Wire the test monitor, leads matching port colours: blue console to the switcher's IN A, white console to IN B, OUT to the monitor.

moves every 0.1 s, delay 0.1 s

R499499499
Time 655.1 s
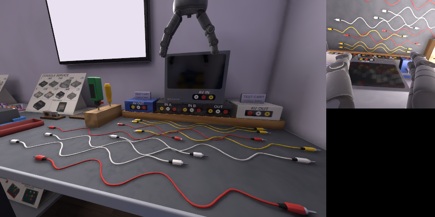C514 R518474356500600500402500520152t500408677i515590678m485590678e581437262 E511514

R499498499
R498496499e501497502
R498492499e500493502
R498489499e500490501
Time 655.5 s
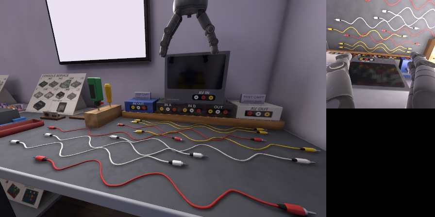C514 R518474356500600500402500520152t500408677i515590678m485590678e582437262 E511514

R499486499e501488501
R499483499e501485502
R499479499e501482502
R498477499e502481502
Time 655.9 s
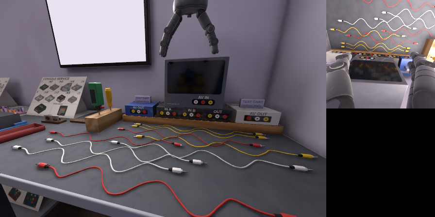C514 R518473356500600500402500520152t500408677i515590678m485590678e581438262 E511514

R498474499e503481503
R499475499e503481503
R499477499e502481502
R499478499e501481502
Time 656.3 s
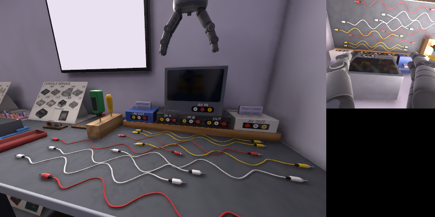C514 R518472356500600500402500520152t500408677i515590678m485590678e582438262 E511514

R499479499e500480502
R499479499e500480502
R498478499e500480502
R498478499e501481502
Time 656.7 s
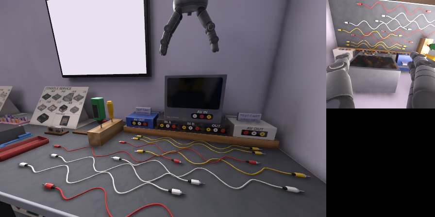C514 R518472356500600500402500520152t500408677i515590678m485590678e582438262 E511514

R498480499e501481502
R499479499e501481502
R499478499e501481502
R499479499e501481502
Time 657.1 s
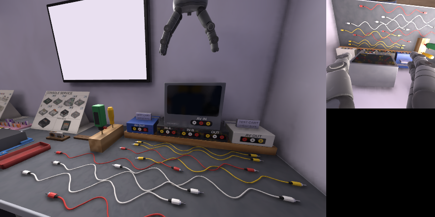C514 R518472356500600500402500520152t500408677i515590678m485590678e582438262 E511514

R498480499e500480502
R498478499e501480502
R498478499e501480502
R499479499e501481502
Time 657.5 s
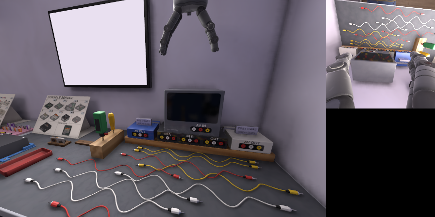C514 R518472356500600500402500520152t500408677i515590678m485590678e582438262 E511514

R499480499e501481502
R499479499e501480502
R498477499e501480502
R498477499e501481503
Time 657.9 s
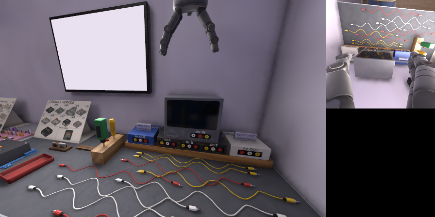C514 R518472356500600500402500520152t500408677i515590678m485590678e582438262 E511514

R498479499e501481502
R498480499e501481502
R498480499e501481502
R499478499e501481502
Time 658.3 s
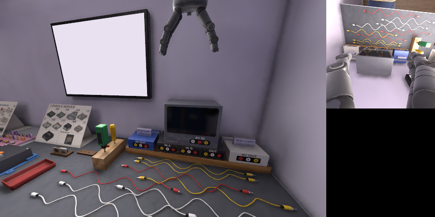C514 R518472356500600500402500520152t500408677i515590678m485590678e582438262 E511514

R499478499e501481502
R498480499e501481502
R498480499e501481502
R498478499e501481502
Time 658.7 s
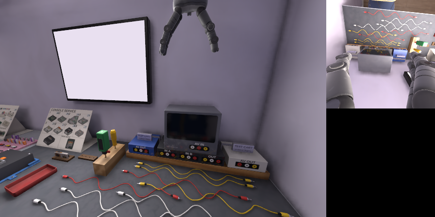C514 R518472356500600500402500520152t500408677i515590678m485590678e582438262 E511514

R499479498e501481502
R499479498e502481502
R498479499e501480503
R498479499e500480503
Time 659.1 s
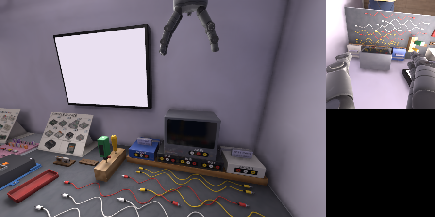C514 R518472356500600500402500520152t500408677i515590678m485590678e582438262 E511514

R498478499e501480502
R498478499e501480502
R498478499e501480502
R498478499e501480502
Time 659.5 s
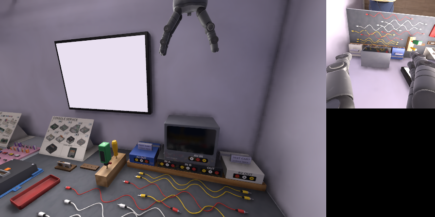C514 R518472356500600500402500520152t500408677i515590678m485590678e582438262 E511514

R499479499e501480502
R499481499e500480502
R498485498e499480501
R498488498e499485502
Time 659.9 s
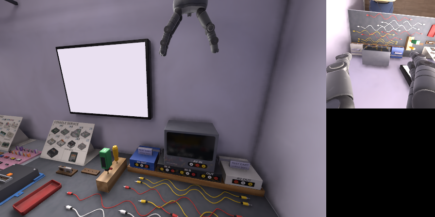C514 R518473356500600500402500520152t500408677i515590678m485590678e582438262 E511514

R498491499e501492502
R498494499e502498503
hold
hold
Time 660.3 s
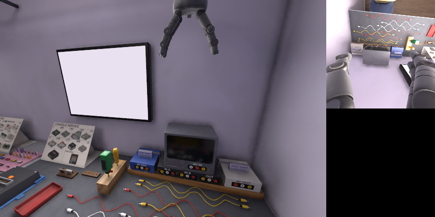C514 R518474356500600500402500520152t500408677i515590678m485590678e581437261 E511514

hold
B500501500
B499506500
B498513500
B496521499
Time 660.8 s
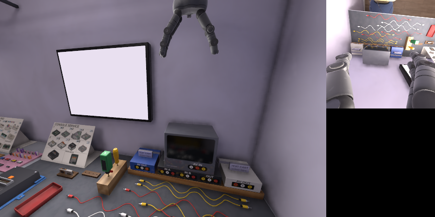C514 R518474356500600500402500520152t500408677i515590678m485590678e580437261 E511514

B495529499
B494537500
B493543500
B492549499
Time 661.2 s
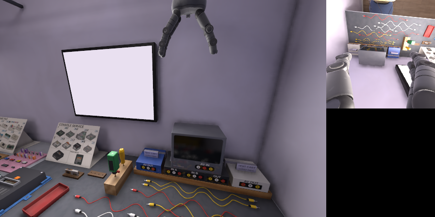C514 R517474356500600500402500520152t500408677i515590678m485590678e580437262 E511514

B491555499
B491559499
B490564499
B489568499
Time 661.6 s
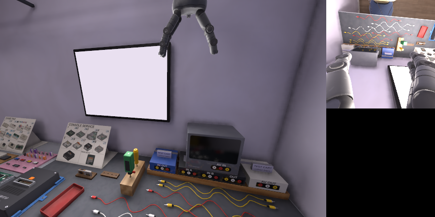C514 R518474356500600500402500520152t500408677i515590678m485590678e580437262 E511514

B489569499
B489570499
B488571499
B489569499
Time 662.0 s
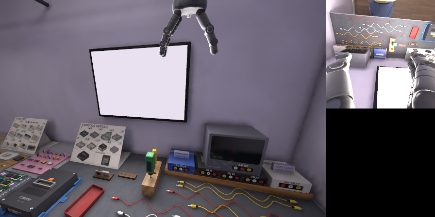C514 R518474356500600500402500520152t500408677i515590678m485590678e581437261 E511514

B489567498
B489565499
B490562499
B491557499
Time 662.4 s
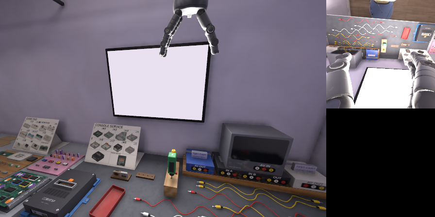C514 R518474356500600500402500520152t500408677i515590678m485590678e581437261 E511514

B491553499
B492547499
B494540499
B495533500
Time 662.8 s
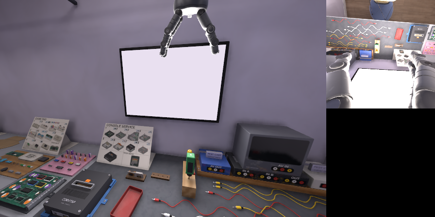C514 R519474356500600500402500520152t500408677i515590678m485590678e582437261 E511514

B496526500
B497518500
B498510500
hold
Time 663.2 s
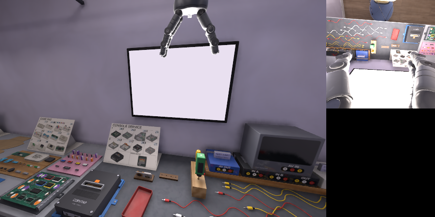C514 R519474356500600500402500520152t500408677i515590678m485590678e582437261 E511514

hold
hold
hold
hold
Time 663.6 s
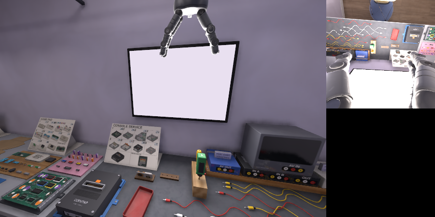C514 R519474356500600500402500520152t500408677i515590678m485590678e581437261 E511514

hold
hold
hold
hold
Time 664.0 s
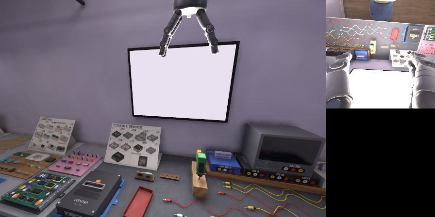C514 R518474356500600500402500520152t500408677i515590678m485590678e581437261 E511514

R498496499
R497492499e501495503
R498489499e500489502
R498486498e500485502
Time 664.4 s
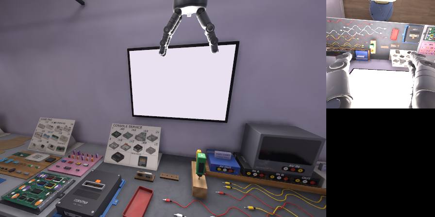C514 R518473356500600500402500520152t500408677i515590678m485590678e581437262 E511514

R498483498e501484502
R498480499e501482503
R498477499e502481503
R498474499e503481503
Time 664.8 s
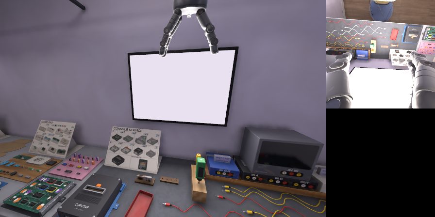C514 R518474356500600500402500520152t500408677i515590678m485590678e581437261 E511514

R498474499e503481503
R499476499e502481503
R499478499e501481502
R498479499e501482502
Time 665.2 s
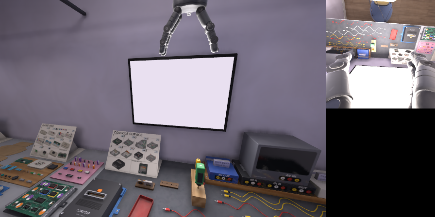C514 R518472356500600500402500520152t500408677i515590678m485590678e582437262 E511514

R497480498e501482503
R498480498e501481503
R498478499e501480502
R498477499e502481503
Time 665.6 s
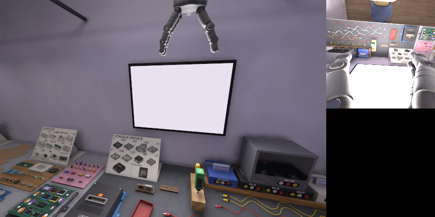C514 R518472356500600500402500520152t500408677i515590678m485590678e582437262 E511514

R498479499e502481503
R498499500
R498499500
hold
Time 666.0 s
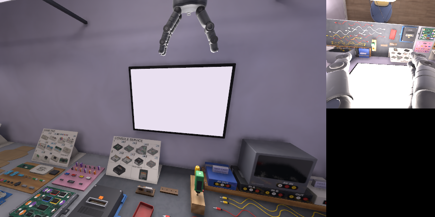C514 R518472356500600500402500520152t500408677i515590678m485590678e581437262 E511514

hold
hold
R499506497497505500500e508504509
R499515496494511501500e516508516
R499524497491516502500e522513521
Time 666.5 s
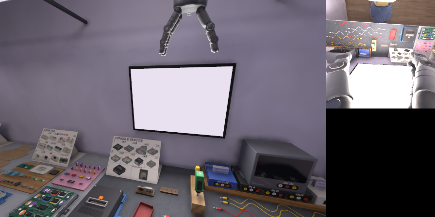C514 R518473355500600499403500523152t500408677i515590678m485590678e583438263 E511514

R500529496489521502500e528519525
R499530494486526502500e530519522
R499529493483531503500e527514513
R499528492482535502500
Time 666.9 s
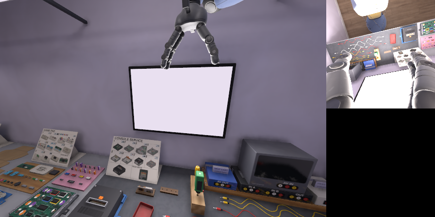C514 R518485353494598483414504551152t500408677i515590678m485590678e593444270 E511514

R499527492481537501500
R501524493480536497500
R506520494479535493500
R508518494478534491500e534522511
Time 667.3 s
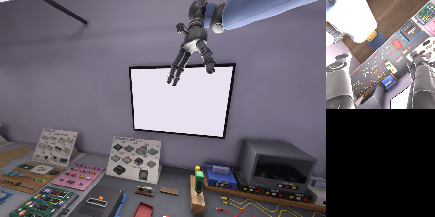C514 R518497350480591463453524585152t500408677i515590678m485590678e604449274 E511514

R508516493477534489500e534524510
R508515492477533488500
R509514492477532486500
R509514493477531485500
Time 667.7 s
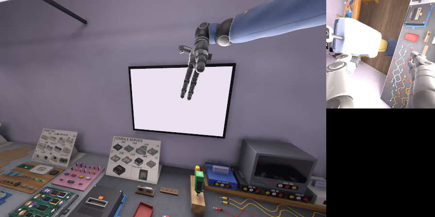C514 R522505347470579446504558581152t500408677i515590678m485590678e618459278 E511514

R509515493477530485500
R508516494477531485500
R508518495478531484500
R508522495480531483500
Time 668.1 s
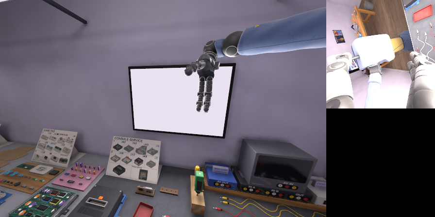C514 R526512344458565437551575543152t500408677i515590678m485590678e633472281 E511514

R507525495481532482500
R508527495483532481500
R509530496484532480500
R510533496486533478500e519508482
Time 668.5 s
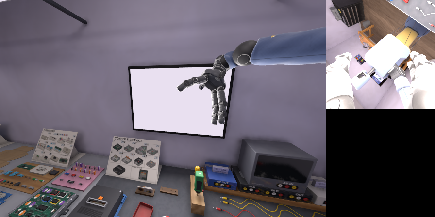C514 R530523343445560442578562489152t500408677i515590678m485590678e645482278 E511514

R511536496489533477500e517506481
R513539495491534476500e516503478
R516542495492534476500e514500476
R519544494494534476500e511497475
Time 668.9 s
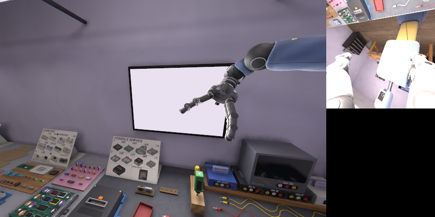C514 R536539342440569459574529439152t500408677i515590678m485590678e654488271 E511514

R521547493495534476500e507496477
R525548492497534475500
R528549492498533475500
R531547492499532475500e499491487
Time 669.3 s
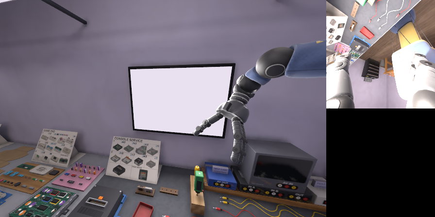C514 R546561340451585481537501407152t500408677i515590678m485590678e659488262 E511514

R532546492500531476500e496489492
R530538496502527479500e494491497
R526530500502521483500e494493503
R521523502502516487500e493494505
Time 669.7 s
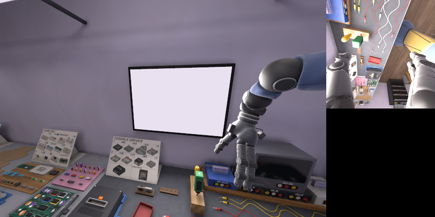C514 R561581339476597498491495401152t500408677i515590678m485590678e658485258 E511514

R515515503502512490500e494495505
R507507501e496497503
R500501500501501498500
hold
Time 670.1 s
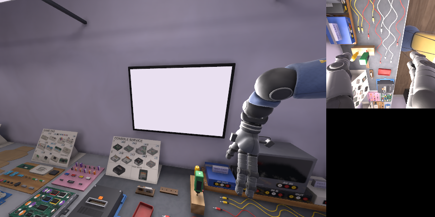C514 R569589340489599503472499404152t500408677i515590678m485590678e656483260 E511514

hold
hold
hold
R498498498
R497498498
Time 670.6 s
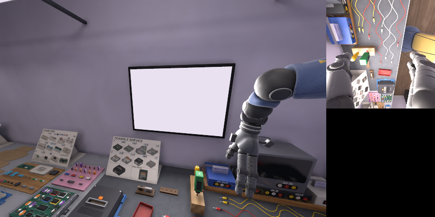C514 R569589340490599503472500404152t500408677i515590678m485590678e656482260 E511514

hold
hold
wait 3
Re502500502
R498499499
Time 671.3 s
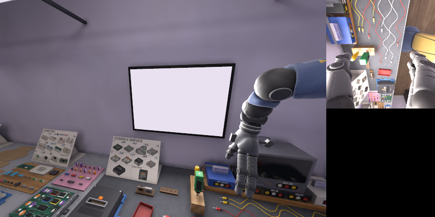C514 R569589340490599503472500404152t500408677i515590678m485590678e655482260 E511514

Re503498503
Re503497503
Re503496504
Re504497504
